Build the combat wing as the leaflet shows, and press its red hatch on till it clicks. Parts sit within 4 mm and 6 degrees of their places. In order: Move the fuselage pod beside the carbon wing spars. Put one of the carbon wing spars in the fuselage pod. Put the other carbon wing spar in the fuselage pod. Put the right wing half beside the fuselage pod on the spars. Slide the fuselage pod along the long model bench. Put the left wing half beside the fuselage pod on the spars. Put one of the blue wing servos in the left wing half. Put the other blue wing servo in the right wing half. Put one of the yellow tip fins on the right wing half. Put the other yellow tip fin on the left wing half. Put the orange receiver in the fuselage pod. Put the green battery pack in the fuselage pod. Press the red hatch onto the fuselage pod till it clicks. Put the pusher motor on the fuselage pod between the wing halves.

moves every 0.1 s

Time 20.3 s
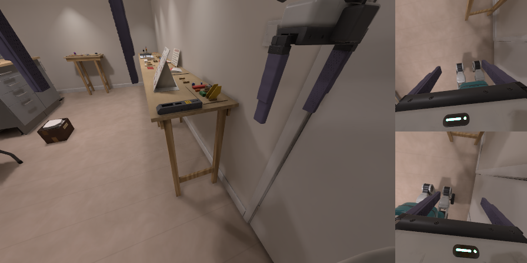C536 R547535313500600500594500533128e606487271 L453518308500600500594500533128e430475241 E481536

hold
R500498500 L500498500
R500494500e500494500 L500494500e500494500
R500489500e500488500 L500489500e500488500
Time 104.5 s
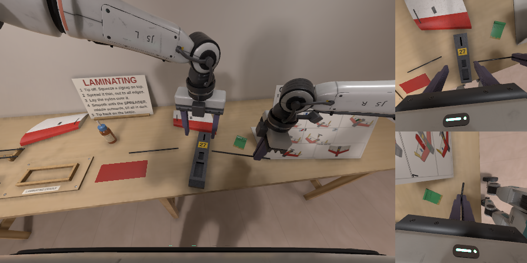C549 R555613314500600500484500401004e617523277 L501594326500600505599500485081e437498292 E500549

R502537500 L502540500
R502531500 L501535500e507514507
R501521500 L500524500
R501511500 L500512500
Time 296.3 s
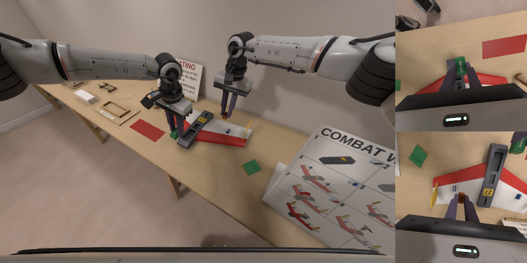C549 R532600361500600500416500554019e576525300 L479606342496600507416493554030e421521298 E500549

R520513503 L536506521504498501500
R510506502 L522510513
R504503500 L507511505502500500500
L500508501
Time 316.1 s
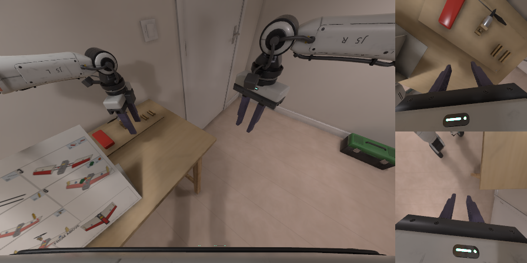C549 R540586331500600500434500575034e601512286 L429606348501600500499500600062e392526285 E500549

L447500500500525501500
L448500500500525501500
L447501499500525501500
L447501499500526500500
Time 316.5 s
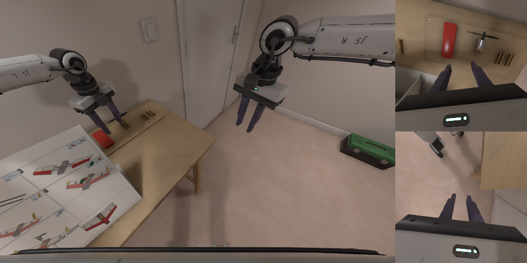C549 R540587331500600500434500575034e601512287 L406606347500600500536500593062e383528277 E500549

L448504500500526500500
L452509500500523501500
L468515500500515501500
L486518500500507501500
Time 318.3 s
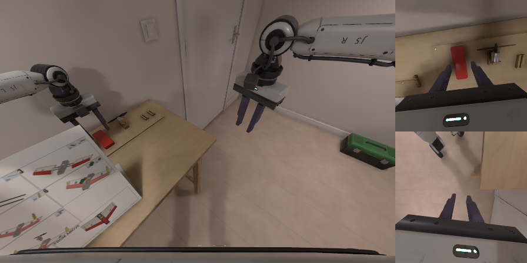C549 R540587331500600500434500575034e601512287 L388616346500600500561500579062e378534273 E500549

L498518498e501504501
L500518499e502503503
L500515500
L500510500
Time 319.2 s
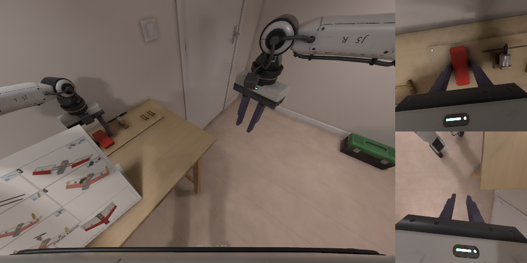C549 R540586331500600500434500575034e601512287 L388625346500600500561500579062e379536274 E500549

hold
L500500500500500500460
L500500500500500500490
L500500500500500500490
L500500500500500500490
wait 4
R504501502500493500500 L500486500
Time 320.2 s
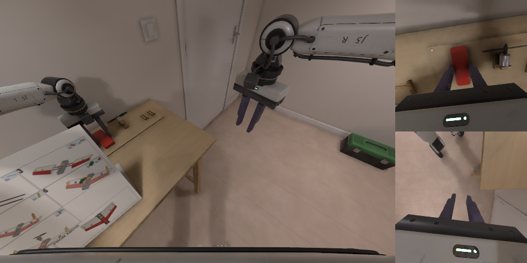C549 R540586331500600500434500575034e601512286 L388625346500600500561500579045e379536274 E500549

R509503504500484500500 L500472500500498500500
R513504506500477500500 L500465500500489499500
R516505508500473500500 L499465500500478500500
R516506508500472500500 L499465500500473500500
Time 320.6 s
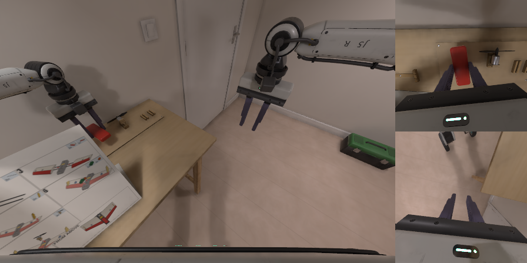C549 R546588333500600500414500550034e604515286 L387611346500600501547500588045e378532272 E500549

R516506508500471500500 L500466500499472500500
R517505508500471500500 L500468500499471499500
R517505508500471500500 L500468501500471500500
R516505508500470500500 L500468501500471500500
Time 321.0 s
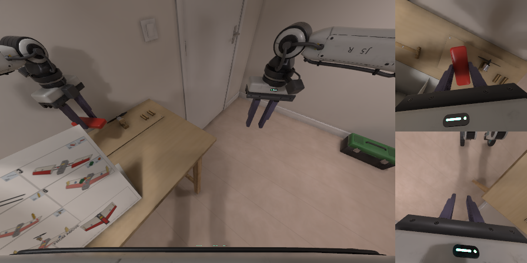C549 R552590336500600500401500514034e607519285 L387598346500600500510500599045e378527271 E500549

R516506508500470500500e506504497 L500468501500471500500e504486501
R516506507500471500500e505503496 L500468501500472500500e504484501
R516505508501471500500 L500468500500472500500
R516505508500471500500 L500468500500471500500
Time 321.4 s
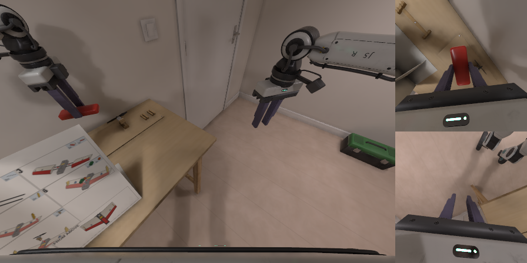C549 R559592340500600500405500470034e609521283 L387584346500600500467500595045e379520271 E500549

R516505508500471500500 L500468501500471500500
R517506508500471500500 L499468500499471500500
R517505508500471500500 L499468500499471500500
R516505507500470500500 L500468501500472500500
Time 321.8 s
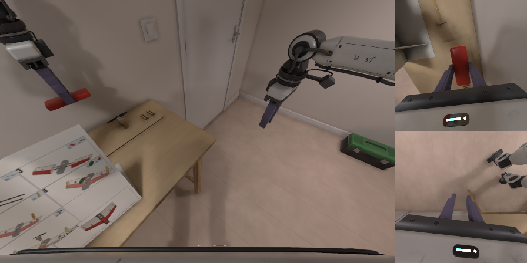C549 R567595344500600500431500428034e611524283 L387567346500600500426500567045e382515273 E500549

R516506508501470500500 L500468501500472500500
R516506508501471500500 L500467500500471500500
R517505508500471500500 L500469500500472500500
R517505508500470500500e500501501 L499476501500478501500
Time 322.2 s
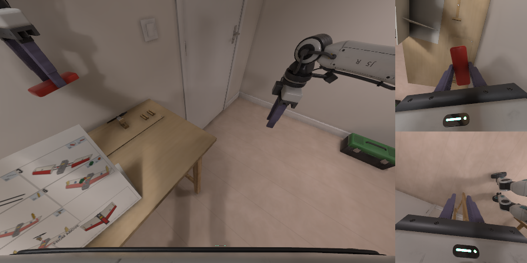C549 R574597347500600500469500405034e612526282 L387553346501600500405501530045e387509275 E500549

R516506508500470500500 L499484501500485501500
R516505508500470500500 L500491500500492500500
R517505508500470499503 L500496500500497500500
R517505508500471499500 L500499500
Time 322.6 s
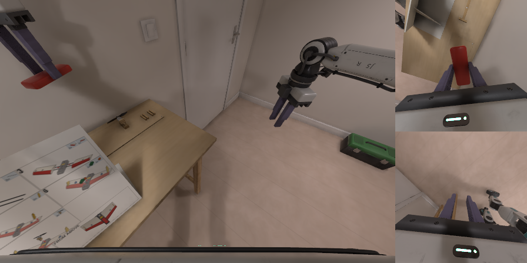C549 R582600351500600500514500401034e612528282 L387549346500600500401500515045e389507276 E500549

R516506508500471500504
R516506508500470500500
R517506508501470500500
R517505508501470500500
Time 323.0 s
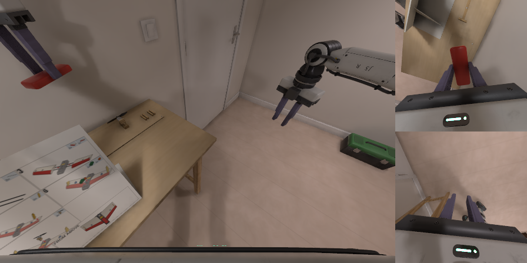C549 R589603354500600500555500417034e612530283 L387549346500600500401500515045e389507276 E500549

R517505508500470500505
R516505508500470500500
R516506508500471500500
R516506508500471499500
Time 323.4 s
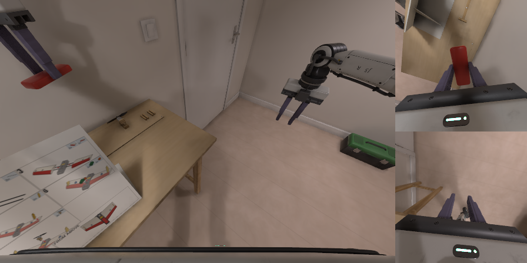C549 R596605358499600500586500449039e610532284 L387549346500600500401500515045e389507276 E500549

R515505508500471499500
R512504506501477500500
R509503504501484500500
R506501502500491500500
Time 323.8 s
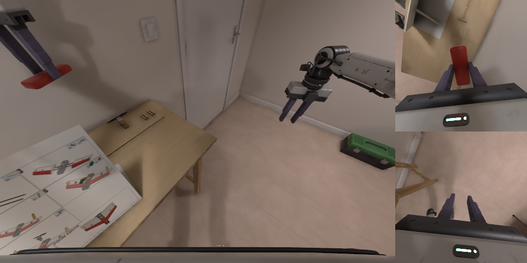C549 R601607360500600500598500479039e609534285 L387549346500600500401500515045e389507275 E500549

hold
R500500501
hold
hold
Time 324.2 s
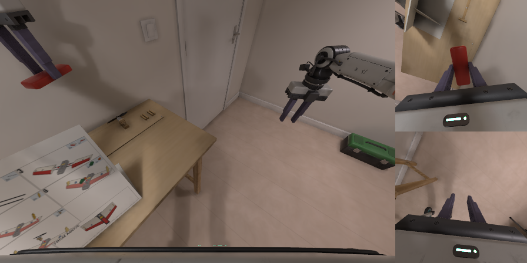C549 R602607361500600500599500484039e608534286 L387549346500600500401500515045e389507276 E500549

hold
B498500506
B495500516
B491500528
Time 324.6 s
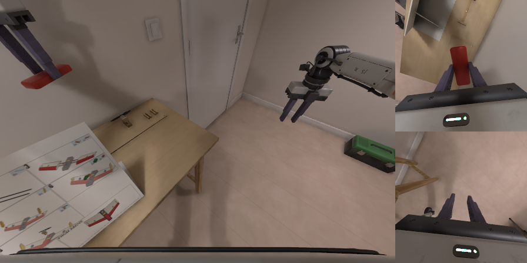C549 R602607361499600500599500484039e608534286 L387549346500600500401500515045e389507275 E500549

R498499500 L498500499 B488500539
L498500499 B485499549
R499500500500499499500 L499500499 B483499557
B481499564
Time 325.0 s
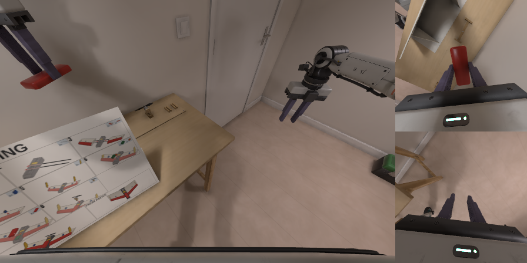C549 R602607361500600500599500485039e610534284 L387549346500600500401500515045e390507279 E500549

R499499500 L499499499 B479499570
B477498575
B476498577
L500500499 B477498577
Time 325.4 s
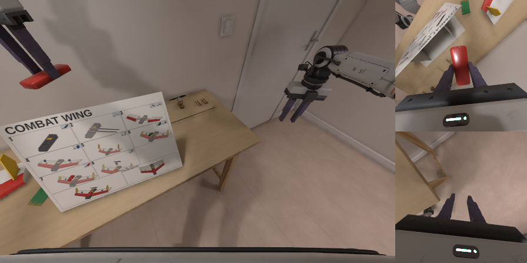C549 R602607361500600500599500485039e610534285 L386549346500600500401500515045e390507280 E500549

B477498576
B478499573
B480499568
L501499500 B482499562
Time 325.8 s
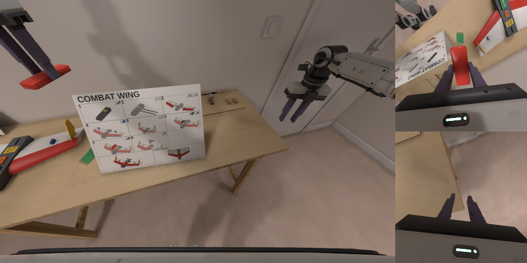C549 R602607361501600500599499485039e610534285 L386549346500600500401500515045e390507279 E500549

B484499554
B486499545
R501500500 L501500501 B489500535
B493500524
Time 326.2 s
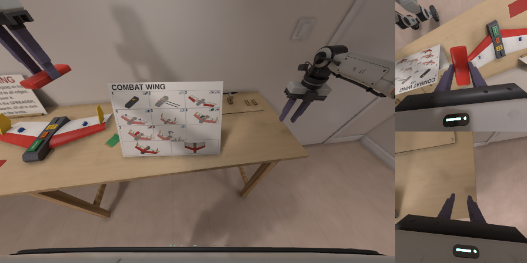C549 R602607361501600500599499485039e609534286 L386549346500600501401500515045e389507277 E500549

R502501500 L501501501 B496500513
L502501502 B503500507
B515500513
R500501501 B531501526
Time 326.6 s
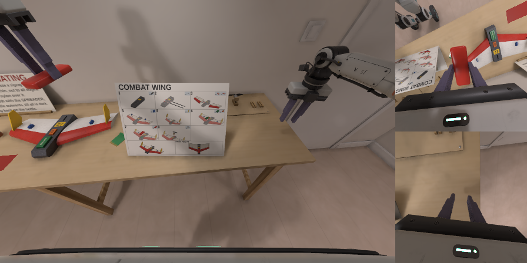C548 R602607361500600500599500485039e609534284 L387548347499600501401499515045e389507276 E500549

R498501503 L498503502 B544502539
B552502547
R498500501500500500500 L498501500 B555502551
R500500500 B553502548
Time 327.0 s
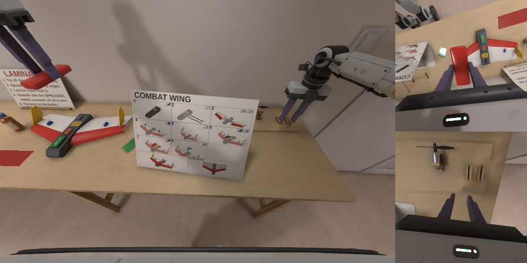C549 R602607361500600500599500485039e609534281 L386549346500600500401500515045e390507274 E500549

B545502541
B533501530
L501498498 B518501517
R502499497 L503497498
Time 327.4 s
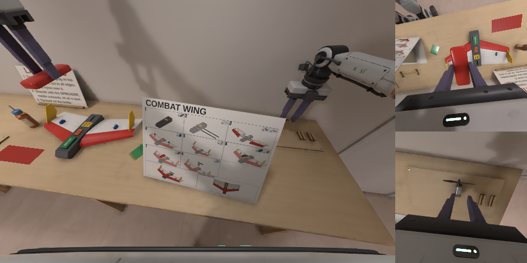C549 R602607361500600499599500485039e608534285 L387549346500600500401500515045e389507275 E500549

R502499497
hold
hold
hold
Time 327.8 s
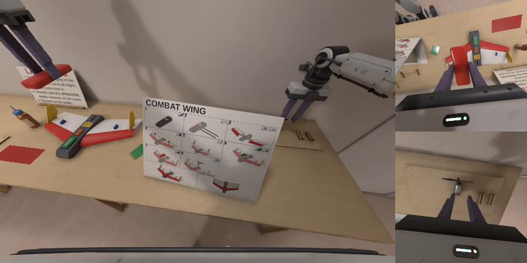C549 R602607361500600500599500485039e608534286 L387549346500600500401500515045e389507276 E500549

hold
L500500500
hold
hold
hold
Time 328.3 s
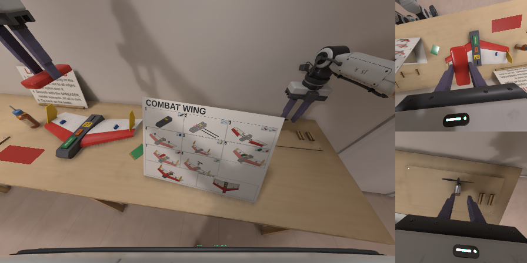C549 R602607361500600500599500485039e608534286 L387549346500600500401500515045e389507276 E500549

R493494506500499500500 L494512499
R487490511500498500500 L487526498
R488492508 L480540497
R495497503 L478546496500499499500
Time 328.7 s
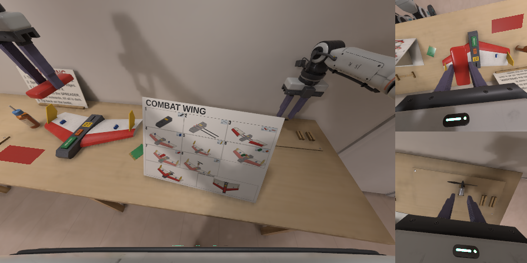C549 R598604364500600500599500487039e605533289 L382559346500600500401500515045e384512273 E500549

L477548495500499500500
R501500500 L477549496
L477549496500499500500
L476549496
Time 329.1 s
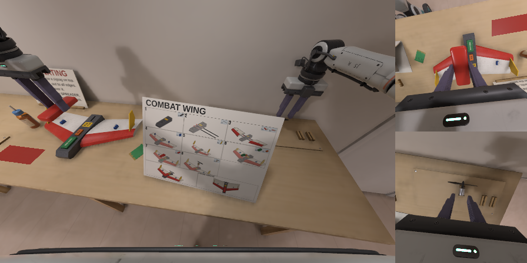C549 R598604364500600500599500487039e604533289 L372581344500600499401500514045e378521270 E500549

L476549496501499500500
L477548496
L479546496500499500500
L482543497
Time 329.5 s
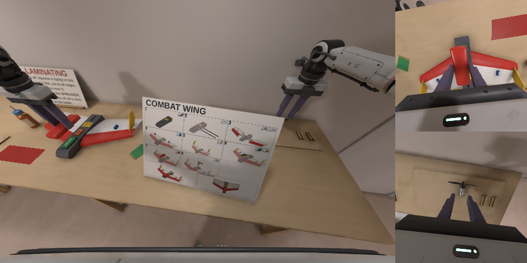C549 R598604364500600500599500487039e604533289 L362602342501600500401501513045e375530268 E500549

L490532499e501510502
L497519500e501503500
L500509500
hold
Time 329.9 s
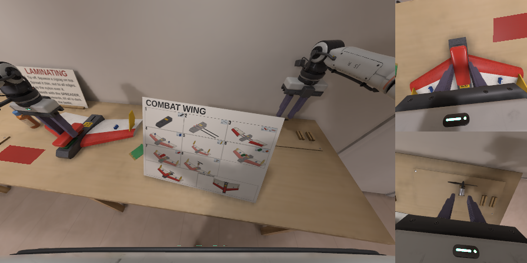C549 R598604364500600500599500487039e604533289 L359612341500600500401500512045e376533269 E500549

L500501500
L500500500
hold
hold
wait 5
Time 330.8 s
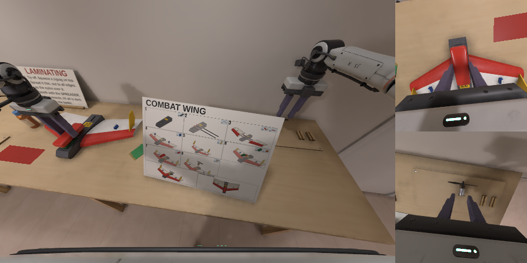C549 R598604364500600500599500487039e604533289 L359612341500600500401500512045e376533269 E500549

L501505499
L501510497500499501500
L500512497
L499510499
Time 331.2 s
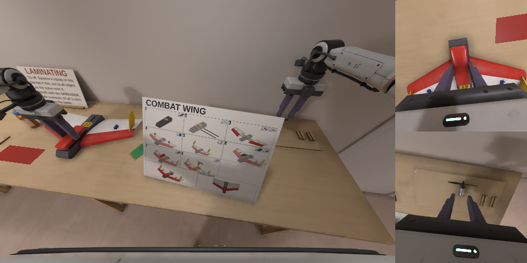C549 R598604364500600500599500487039e604533289 L359616341499600500401499512045e375534269 E500549

L500507500
hold
L500502500
hold
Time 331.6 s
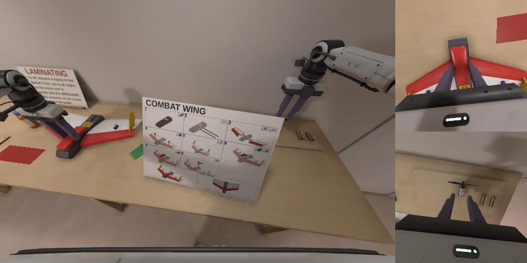C549 R598604364500600500599500487039e604533289 L359617341500600500401500512045e375535269 E500549

hold
L500506500
L500509500
L500513500
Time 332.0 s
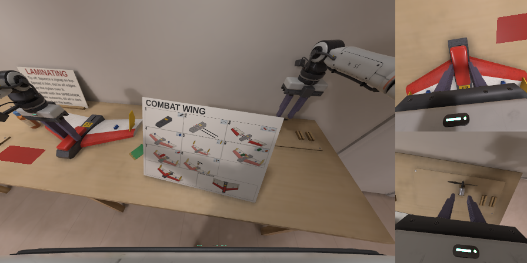C549 R598604364500600500599500487039e604533289 L359617341499600500401499511045e375535270 E500549

L500516500
hold
L500516500
hold
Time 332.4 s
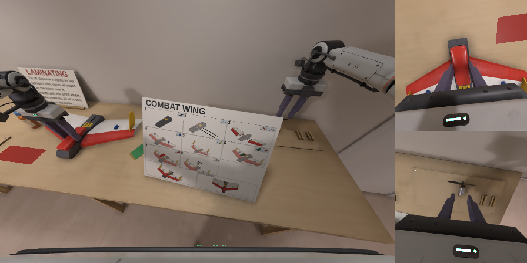C549 R598604364500600500599500487039e604533290 L359617341500600500401500511045e375535270 E500549

hold
L500511500
L500507500
L500502500
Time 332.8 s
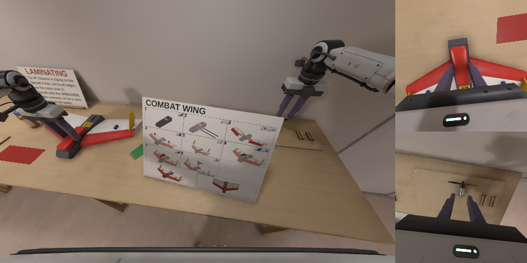C549 R598604364500600500599500487039e604533289 L359617341500600500401500511045e375535269 E500549

L500498500
hold
hold
L501498500
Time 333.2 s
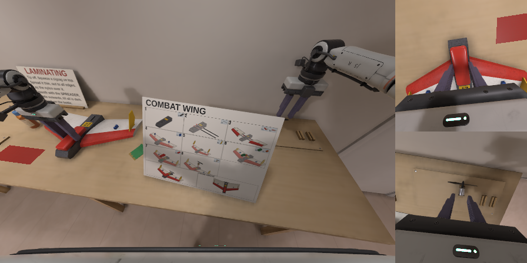C549 R598604364500600500599500487039e604533289 L359617340500600500401500512045e375535269 E500549

hold
hold
hold
hold
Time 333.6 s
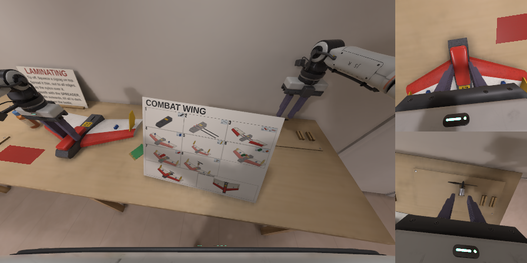C549 R598604364500600500599500487039e604533289 L359617340500600500401500512045e375535269 E500549

L500501500
L500502500501500500517
L500502500
hold
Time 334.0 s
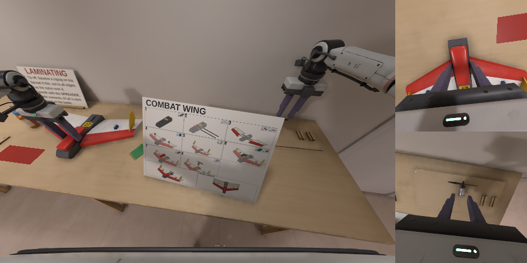C549 R598604364500600500599500487039e604533289 L359617341500600500401500512058e375535268 E500549

hold
hold
hold
R501509500
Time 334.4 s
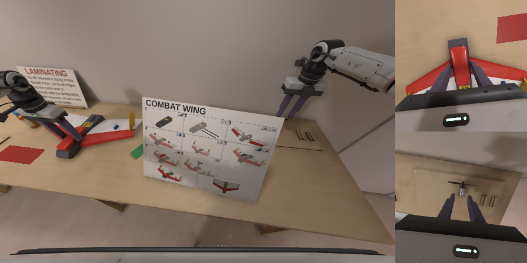C549 R598604364500600500599500487039e604533289 L359617341500600500401499512062e375535268 E500549

R502518500500499500500
R501523500
R500522500
R500522500
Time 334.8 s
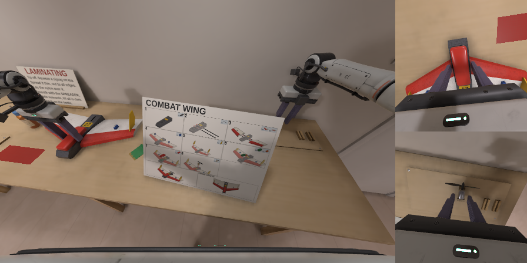C549 R599614364500600500599500488039e604537289 L359617340500600500401499512062e375535268 E500549

R500520500
R500512500
R500504500
hold
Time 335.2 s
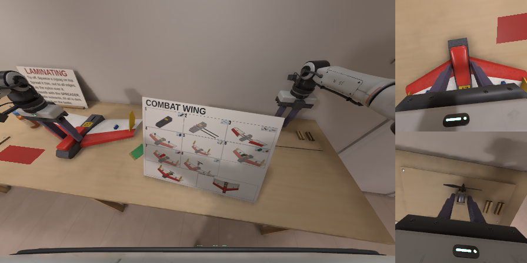C549 R599618364500600500599500488039e603540289 L359617340500600500401499512062e375535268 E500549

R500500500500500500461
hold
hold
hold
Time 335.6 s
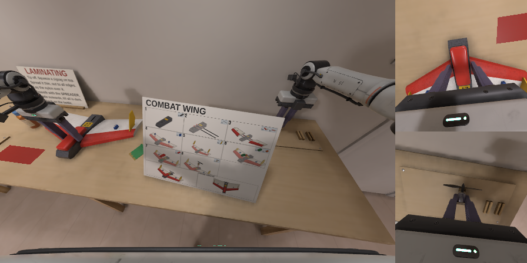C549 R599618364500600500599500488023e603540289 L359617341500600500401499512062e375535268 E500549

hold
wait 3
R502486500500501500500 L500494500
R506474497500504500500 L500486500
R520472488500515500500 L500480501
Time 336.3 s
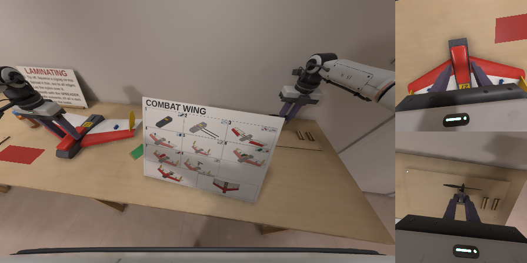C549 R601611363500600500598500482023e605537289 L359614341500600500401500512062e375534268 E500549

R534477479500525500500 L501478501
R541480475500529501500 L502480501
R541480475499529501500 L501487500
R539479475499529500500 L500494501
